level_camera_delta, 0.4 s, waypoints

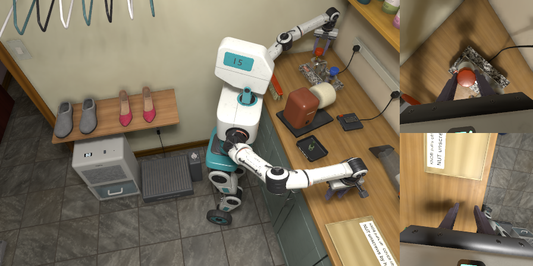R 547 1202 521, 0 100 0, -99 0 -17, 47. L 711 1151 1484, 0 100 0, 93 0 -38, 51. Base. Camera 1310, -4 80 60, 100 5 0

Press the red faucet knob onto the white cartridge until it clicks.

R500500499500501500500 L498508500500501500491 B500500500
